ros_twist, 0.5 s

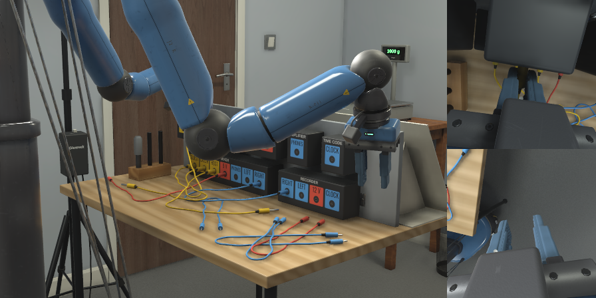R 460 -459 213, 23 12 -97, 48 -88 0, 34. L 633 453 171, 33 2 -94, 7 -100 1, 14. Base. Camera -463 -1266 500, 56 81 -19, 82 -57 0

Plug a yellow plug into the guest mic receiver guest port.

right_twist: {linear: {x: 0.000, y: 0.000, z: 0.000}, angular: {x: 0.00, y: 0.00, z: 0.00}}
right_gripper: {position: 0.034}
left_twist: {linear: {x: 0.002, y: 0.000, z: 0.000}, angular: {x: 0.00, y: -0.01, z: 0.00}}
left_gripper: {position: 0.000}
cmd_vel: {linear: {x: 0.001, y: 0.000}, angular: {z: -0.003}}
